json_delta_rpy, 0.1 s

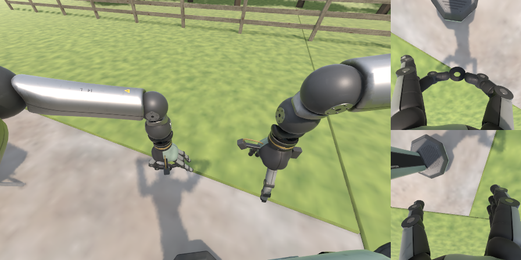R 350 -237 1182, -1 1 -100, 97 -26 -1, 126, tips 0 -75 145, 23 74 147, 0 74 147, -23 74 147. L 464 64 1070, 0 0 -100, -4 100 0, 26, tips 0 25 129, 23 -87 141, 0 -18 131, -23 -83 143. Base. Head -6 46. Camera 138 -10 1615, 69 -7 -72, -10 -99 0

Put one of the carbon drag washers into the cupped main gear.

{"right": {"position": {"x": 0.1, "y": 0.9, "z": 0.1}}, "left": {"position": {"x": 0.0, "y": 1.1, "z": -0.1}, "grip": 0.09}, "base": {"forward": -17.8, "left": 14.5, "turn_left": 3.6}}
